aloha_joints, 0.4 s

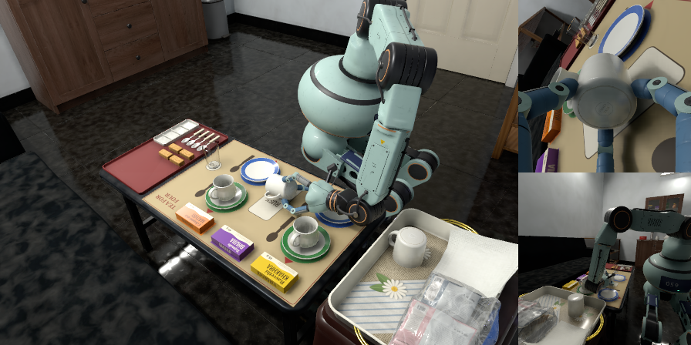R joints 55 74 88 -50 72 -22, -34 -418 483, -97 -1 -25, 24 13 -96, 58, tips 0 -37 146, 31 19 146, -31 19 146. Torso joints 23. Base. Camera 533 -1086 1240, -57 55 -62, 74 67 -8
[0.954, 1.298, 1.544, -0.865, 1.260, -0.386, 0.41, 0.000, -0.037, 0.146, 0.031, 0.019, 0.146, -0.031, 0.019, 0.146, 0.023, 0.000, 0.000, 0.000]

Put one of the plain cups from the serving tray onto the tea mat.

[0.954, 1.297, 1.545, -0.865, 1.260, -0.385, 0.51, 0.000, -0.047, 0.146, 0.040, 0.024, 0.146, -0.040, 0.024, 0.146, 0.023, 0.000, 0.000, 0.000]
